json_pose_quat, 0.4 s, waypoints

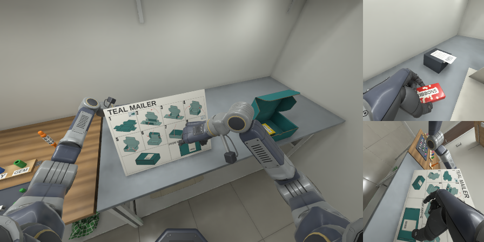R 437 -38 943, 34 1 -94, -2 100 0, 50, tips 15 3 124, 16 91 126, 6 44 74, -10 40 66, -21 39 59. L 657 245 864, -13 -60 -79, -98 21 0, 26, tips 15 -17 124, 15 -71 125, 7 -45 63, -10 -43 56, -22 -41 52. Base. Camera 115 1 1395, 71 0 -71, 1 -100 0
{"right": {"position": [0.437, -0.038, 0.943], "rotation": [0.173, -0.012, 0.985, 0.004], "gripper": 0.050, "thumb": [0.015, 0.003, 0.124], "index": [0.016, 0.091, 0.126], "middle": [0.006, 0.044, 0.074], "ring": [-0.010, 0.040, 0.066], "little": [-0.021, 0.039, 0.059]}, "left": {"position": [0.657, 0.245, 0.864], "rotation": [0.253, 0.594, -0.735, 0.207], "gripper": 0.026, "thumb": [0.015, -0.017, 0.124], "index": [0.015, -0.071, 0.125], "middle": [0.007, -0.045, 0.063], "ring": [-0.010, -0.043, 0.056], "little": [-0.022, -0.041, 0.052]}, "base": [0.000, 0.000, 0.000]}

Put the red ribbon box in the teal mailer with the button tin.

{"right": {"position": [0.437, -0.039, 0.943], "rotation": [0.173, -0.008, 0.985, 0.004], "gripper": 0.051, "thumb": [0.015, 0.004, 0.124], "index": [0.015, 0.091, 0.126], "middle": [0.006, 0.043, 0.073], "ring": [-0.010, 0.040, 0.065], "little": [-0.021, 0.040, 0.059]}, "left": {"position": [0.655, 0.247, 0.870], "rotation": [0.251, 0.595, -0.735, 0.207], "gripper": 0.011, "thumb": [0.016, -0.022, 0.123], "index": [0.016, -0.066, 0.124], "middle": [0.007, -0.044, 0.064], "ring": [-0.010, -0.042, 0.056], "little": [-0.021, -0.041, 0.052]}, "base": [0.000, 0.001, 0.000]}
